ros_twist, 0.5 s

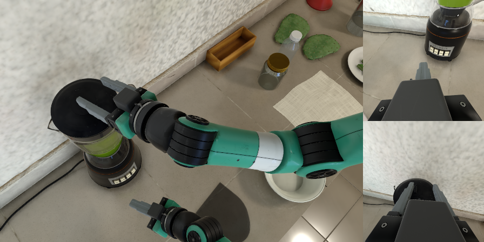R 493 194 427, 91 17 -38, 16 -99 -4, 52. L 343 258 105, 74 28 -62, 35 -94 0, 0. Camera 169 285 919, 31 -32 -90, -67 -74 4

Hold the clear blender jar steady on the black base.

right_twist: {linear: {x: -0.049, y: -0.099, z: -0.006}, angular: {x: 0.23, y: -0.59, z: 0.23}}
right_gripper: {position: 0.062}
left_twist: {linear: {x: 0.000, y: 0.000, z: 0.000}, angular: {x: 0.00, y: 0.00, z: 0.00}}
left_gripper: {position: 0.000}
